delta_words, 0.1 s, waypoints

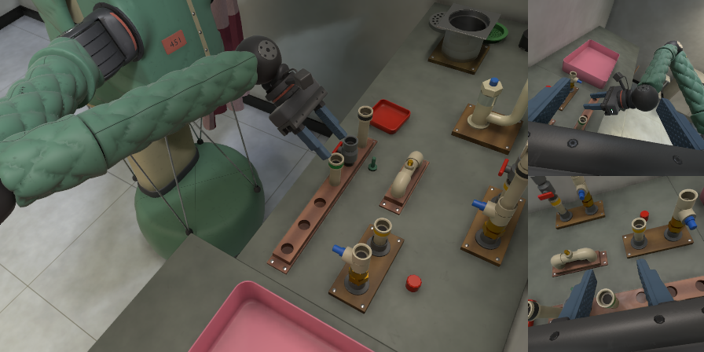R 79 637 599, 63 64 -44, -57 0 -82, 52. L 166 364 807, -44 26 -86, -90 -18 40, 110. Base. Camera 817, -6 77 64, 100 8 0

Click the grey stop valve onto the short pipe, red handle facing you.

R right 32 down 29 away 63 cw 1 L right 1 away 1 tipaway 0 B500500500
